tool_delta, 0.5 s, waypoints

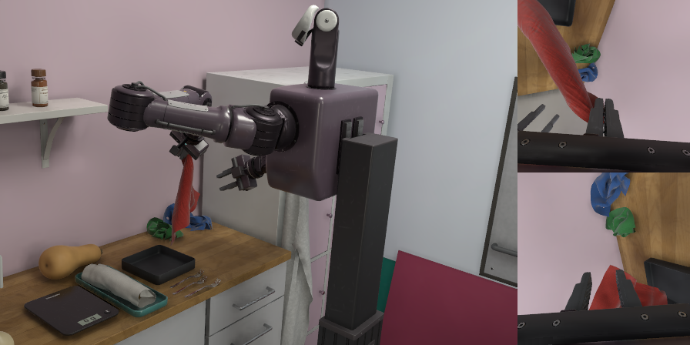R -90 562 1826, -76 50 42, 29 83 -48, 34. L -213 443 1706, -31 65 69, -75 -61 24, 2. Base. Camera 1708, 2 27 96, 100 -6 0

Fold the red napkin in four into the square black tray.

R513519477502496510507 L497508491498499501501
